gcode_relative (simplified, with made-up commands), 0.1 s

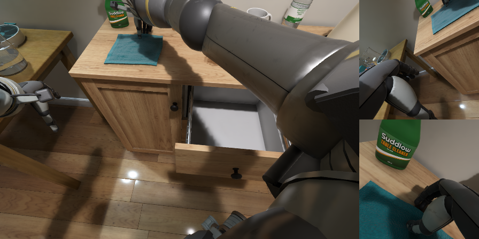R 936 -350 814, 11 12 -99, 75 -67 0, 31, tips 12 17 105, 18 60 105, 4 59 105, -10 60 102, -23 61 92. L 677 40 870, 4 -1 -100, -95 30 -4, 81, tips 13 10 103, 18 -89 104, 3 -89 105, -11 -90 102, -24 -88 86. Camera 304 -44 1185, 43 -35 -83, -63 -77 0

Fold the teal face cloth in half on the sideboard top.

T1 G91 G1 X0.0 Y0.0 Z0.0 A0.0 B0.0 C0.0 S12.4
T1 M100 (thumb) -0.2 1.0 0.1
T1 M100 (index) 0.0 -2.1 0.0
T1 M100 (middle) 0.0 -2.5 0.0
T1 M100 (ring) 0.0 -1.8 0.0
T1 M100 (little) 0.0 -1.8 0.0
